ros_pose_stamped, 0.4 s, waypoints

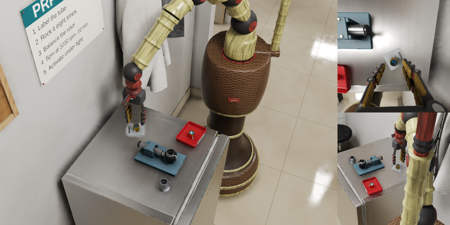R 508 -466 77, -1 0 -100, -28 -96 0, 56. Base. Camera 1717 -182 1336, -71 -8 -70, -12 99 2
pose: {position: {x: 0.5081, y: -0.4662, z: 0.0774}, orientation: {x: -0.990, y: 0.139, z: 0.003, w: 0.002}}
gripper: {position: 0.0556}
base: {forward: 0.0000, left: 0.0000, turn_left: 0.000}

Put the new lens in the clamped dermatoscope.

pose: {position: {x: 0.5075, y: -0.4660, z: 0.0428}, orientation: {x: -0.990, y: 0.139, z: 0.003, w: 0.002}}
base: {forward: 0.0000, left: 0.0001, turn_left: 0.000}
